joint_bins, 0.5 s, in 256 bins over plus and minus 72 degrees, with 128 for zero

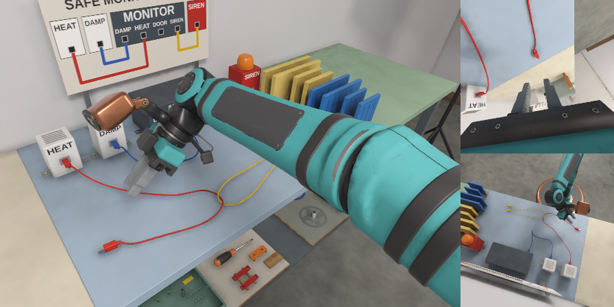R joints 25 -10 114 46 81 -89, 565 -57 137, 29 65 -70, -84 53 14, 27. Camera 166 212 579, 43 -66 -62, -82 -57 4

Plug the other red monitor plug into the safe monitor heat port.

119 129 133 121 118 118 63
